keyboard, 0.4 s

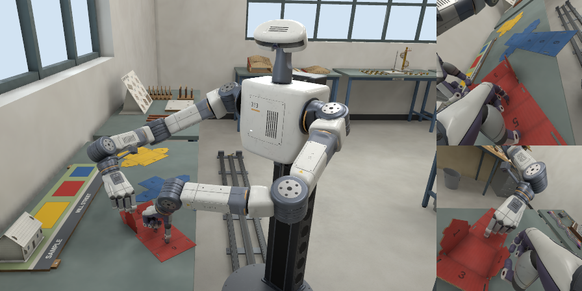R -287 599 946, 6 100 0, 64 -3 -77, 5, tips 17 32 106, 18 62 107, 6 43 74, -10 40 66, -21 39 60. L -173 658 914, -1 100 -1, 60 0 -80, 46, tips 11 -6 124, 15 -89 124, 6 -43 75, -10 -40 66, -21 -39 60. Base. Camera 673, 1 36 93, 100 -2 0

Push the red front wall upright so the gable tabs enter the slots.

R> d2 f5 w3 k1 j1 x2 thumb 0 0 1 index 0 -1 0 L> x1
